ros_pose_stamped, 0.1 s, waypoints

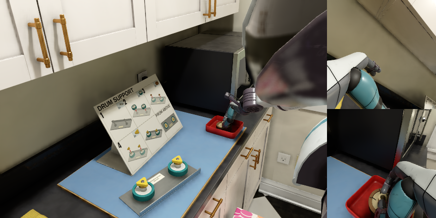R 535 -866 954, 43 11 -89, 25 -97 0, 8, tips 24 37 133, 27 74 136, 9 56 79. L 661 119 1156, 31 -93 -22, -94 -25 -25, 119, tips 21 13 152, 30 -130 154, 6 -130 154. Camera 147 220 1591, 51 -74 -44, -84 -55 -4
right_pose: {position: {x: 0.5350, y: -0.8664, z: 0.9541}, orientation: {x: -0.965, y: -0.124, z: -0.229, w: 0.029}}
right_gripper: {position: 0.0076}
right_thumb: {thumb_x: 0.0236, thumb_y: 0.0370, thumb_z: 0.1329}
right_index: {index_x: 0.0268, index_y: 0.0742, index_z: 0.1357}
right_middle: {middle_x: 0.0090, middle_y: 0.0558, middle_z: 0.0792}
left_pose: {position: {x: 0.6611, y: 0.1190, z: 1.1559}, orientation: {x: 0.569, y: -0.534, z: 0.550, w: 0.298}}
left_gripper: {position: 0.1190}
left_thumb: {thumb_x: 0.0214, thumb_y: 0.0135, thumb_z: 0.1519}
left_index: {index_x: 0.0299, index_y: -0.1296, index_z: 0.1536}
left_middle: {middle_x: 0.0058, middle_y: -0.1301, middle_z: 0.1545}

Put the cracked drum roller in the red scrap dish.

right_pose: {position: {x: 0.5350, y: -0.8664, z: 0.9531}, orientation: {x: -0.965, y: -0.124, z: -0.229, w: 0.029}}
right_gripper: {position: 0.0000}
right_thumb: {thumb_x: 0.0256, thumb_y: 0.0420, thumb_z: 0.1309}
right_index: {index_x: 0.0278, index_y: 0.0692, index_z: 0.1327}
right_middle: {middle_x: 0.0090, middle_y: 0.0559, middle_z: 0.0792}
left_pose: {position: {x: 0.6612, y: 0.1192, z: 1.1550}, orientation: {x: 0.569, y: -0.534, z: 0.550, w: 0.298}}
